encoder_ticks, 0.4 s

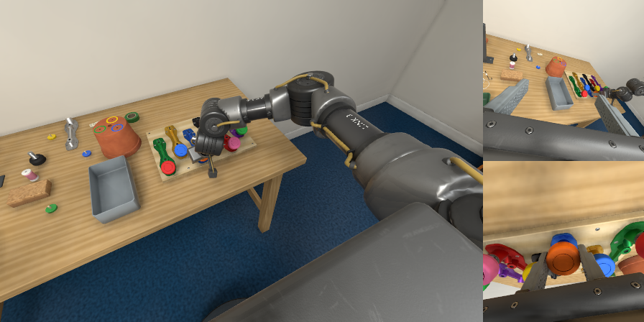R joints 81 20 -100 89 -59 -40 145, 652 -133 46, 57 2 -82, -9 99 -4, 47. L joints -18 62 64 142 -66 5 -63, 414 412 350, 84 -44 -31, -37 -89 25, 110. Torso joints 742. Base. Camera 119 -34 619, 59 -28 -76, -44 -90 0
2968,2278,908,3056,1374,1598,3696,47,1840,2753,2775,3666,1300,2103,1329,110,742,0,0,2048

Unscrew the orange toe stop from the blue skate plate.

3064,2244,732,3075,1469,1670,3156,36,1840,2753,2774,3664,1301,2103,1328,110,742,0,0,2048
